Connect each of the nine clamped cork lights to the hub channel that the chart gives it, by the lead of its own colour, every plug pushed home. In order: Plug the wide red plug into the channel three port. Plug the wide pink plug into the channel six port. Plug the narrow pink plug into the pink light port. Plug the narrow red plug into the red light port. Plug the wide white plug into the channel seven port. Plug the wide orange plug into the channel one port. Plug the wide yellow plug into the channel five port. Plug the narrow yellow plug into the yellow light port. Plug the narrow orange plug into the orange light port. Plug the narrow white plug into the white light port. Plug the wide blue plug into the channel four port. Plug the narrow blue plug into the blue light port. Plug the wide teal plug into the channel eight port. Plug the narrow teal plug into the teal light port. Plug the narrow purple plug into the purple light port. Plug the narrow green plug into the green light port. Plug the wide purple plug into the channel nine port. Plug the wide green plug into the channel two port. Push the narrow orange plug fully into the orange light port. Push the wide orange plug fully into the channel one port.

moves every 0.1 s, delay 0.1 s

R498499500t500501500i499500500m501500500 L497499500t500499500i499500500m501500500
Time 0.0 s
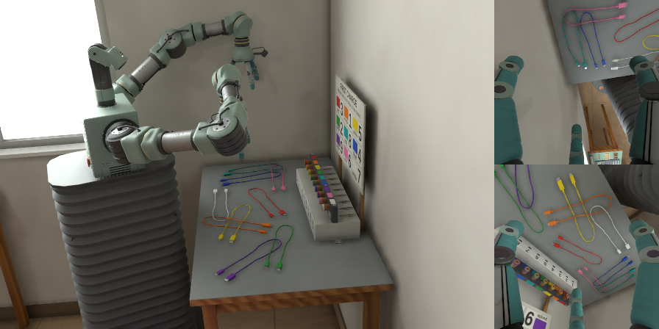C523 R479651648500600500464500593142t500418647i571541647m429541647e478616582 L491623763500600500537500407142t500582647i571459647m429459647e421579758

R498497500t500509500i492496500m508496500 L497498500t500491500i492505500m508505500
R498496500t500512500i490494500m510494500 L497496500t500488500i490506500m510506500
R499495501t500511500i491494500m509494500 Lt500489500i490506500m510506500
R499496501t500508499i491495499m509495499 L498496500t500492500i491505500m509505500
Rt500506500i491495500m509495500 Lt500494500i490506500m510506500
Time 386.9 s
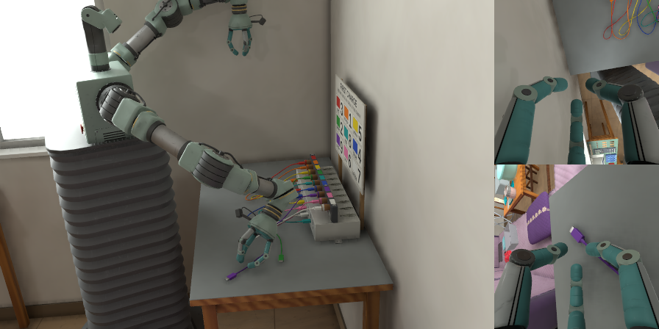C523 R481714571444564448547577544030t500477646i520511646m480511647e464636569 L490592763500600500537500407030t500523647i520489647m480489647e421548758

R482516488
R490515494
R496512498
R498508500t500504500i497500501m504500500
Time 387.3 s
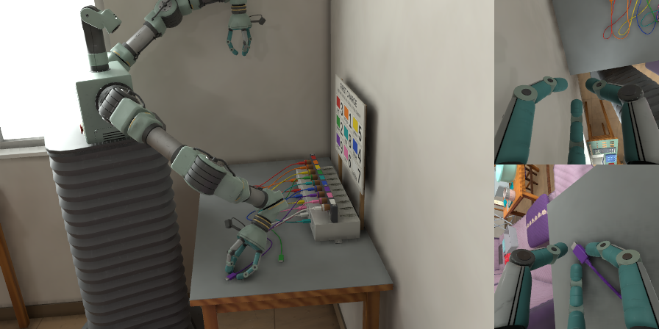C523 R475719567444564448547577543027t500477646i519508645m480508646e462638567 L490592763500600500537500407030t500523647i520489647m480489647e421548758

Rt500505500i497502501m505502501
Ri497503502
Rt500505500i496504501m505504501
Rt500505500i496504502m505504501
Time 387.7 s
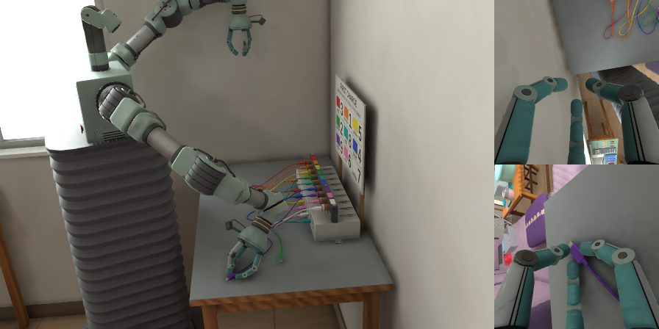C523 R476720567444564448548577543018t500482646i516503645m484503645e462639568 L490592763500600500537500407030t500523647i520489647m480489647e421548758

Rt500505500i496504501m505504501
Rt500505500i500507502m500506502
Rt500505500
Rt500505500
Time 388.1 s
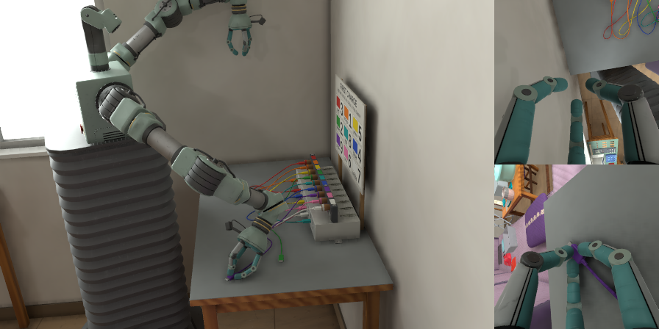C523 R476721567444564448547577543012t500488647i515502645m486502646e462639568 L490592763500600500537500407030t500523647i520489647m480489647e421548758

Rt500505500
Rt500503500
Rt500504497i493503498m507502498
Rt500508495i487499495m513499495
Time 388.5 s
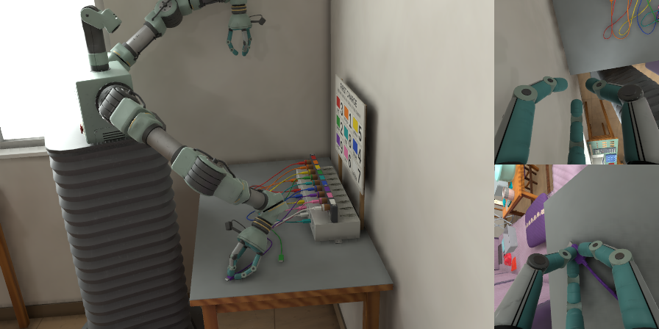C523 R475721567444564448547577543009t500492647i515502645m485502645e462639568 L490592763500600500537500407030t500523647i520489647m480489647e421548758

Rt500511493i483496492m518496491
R497501500
R497495500m516497492
R497487500i485498493
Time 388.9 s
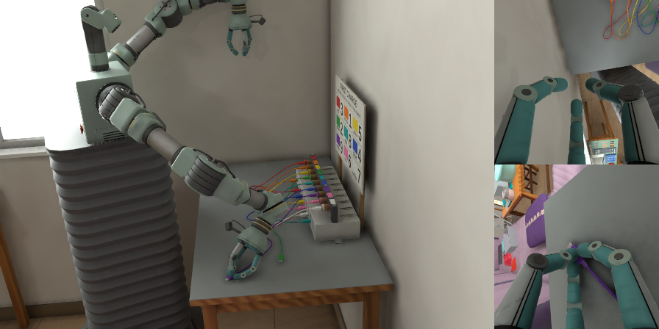C523 R475721567444564448547577543006t500494645i513502644m487502645e461639568 L490592763500600500537500407030t500523647i520489647m480489647e421548758

R498478500i484497492
R499473500t500506497m517496492
R499477501t500505497i483495491m517495491
hold
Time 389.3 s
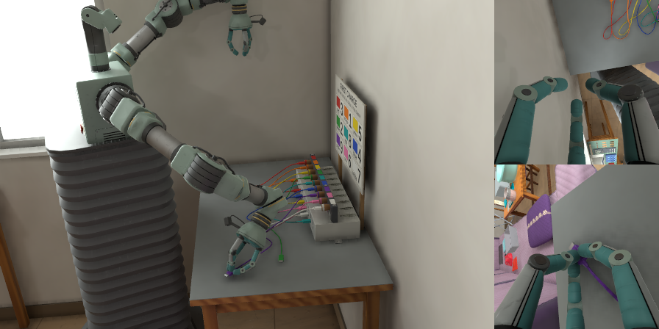C523 R475714567444564448548577543004t500497644i513503645m487503645e461634565 L490592763500600500537500407030t500523647i520489647m480489647e421548758

R498493501
Rt500504498
Rm518495490
Ri482495491
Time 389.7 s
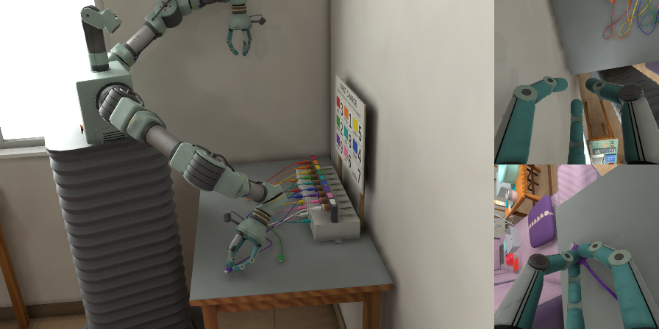C523 R475713567444564448547577543005t500496644i513503645m487503645e461634564 L490592763500600500537500407030t500523647i520489647m480489647e421548758

R499497500
R501494501500496500500i482496491
R502491501500492499500t500504498
R504489501500485499500
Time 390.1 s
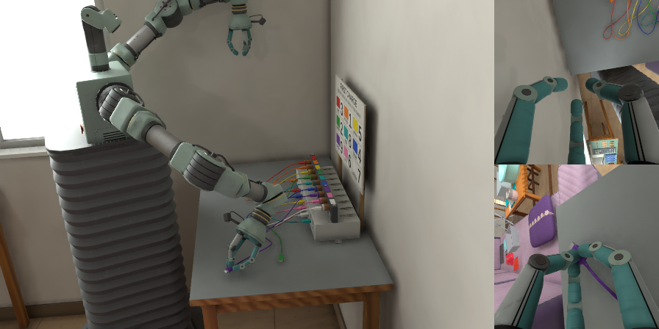C523 R475712567445564446546577545005t500496644i513503645m487503645e462633564 L490592763500600500537500407030t500523647i520489647m480489647e421548758

R504488501500478499500m519496490
R504488502500471499500t500503498
R503487503500465499500
R504488503499461498500
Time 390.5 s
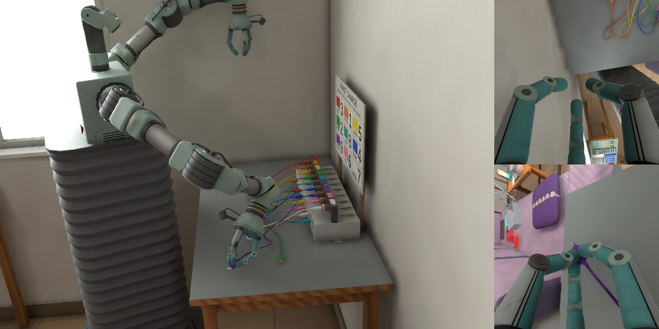C523 R478709567463565434533576556005t500496644i513503645m487503645e461631562 L490592763500600500537500407030t500523647i520489647m480489647e421548758

R504488503499459498500
R506488504499458498500
R508488505499457499500t500503499i482496490
R512487508499457499500
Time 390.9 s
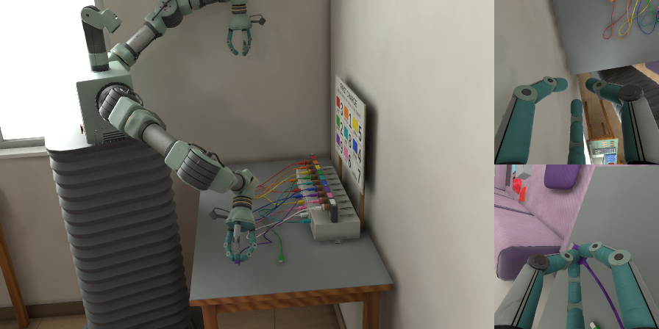C523 R481706568497565424506576565005t500496644i513503645m487503645e457630558 L490592763500600500537500407030t500523647i520489647m480489647e421548758

R515487510499457498500
R519488512499458498500i482497490m519497490
R520490513498459498500t500502499
R521491514498461498500
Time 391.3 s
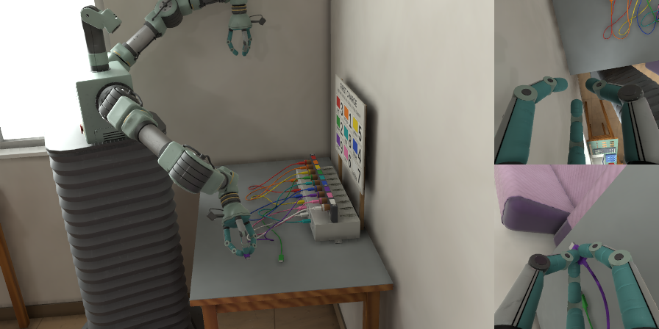C523 R487703571532564430478577560005t500496644i513503645m487503645e453629554 L490592763500600500537500407030t500523647i520489647m480489647e421548758

R521493515498462498500
R522494516498462498500
R523495517498462498500i481497490
R525495519498461498500
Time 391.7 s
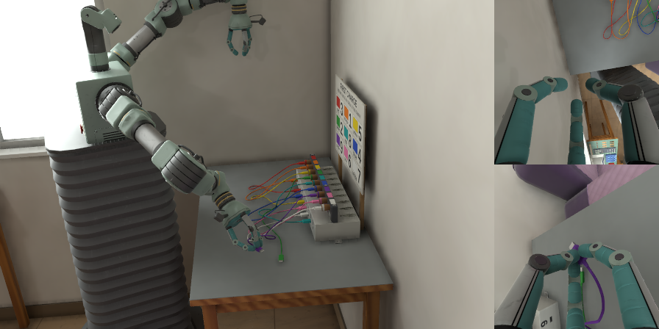C523 R495701576558562447457578545005t500496644i513503645m487503645e449626549 L490592763500600500537500407030t500523647i520489647m480489647e421549758

R527496521498460498500
R528497523498460498500
R529498524498461497500
R531500526498463497500
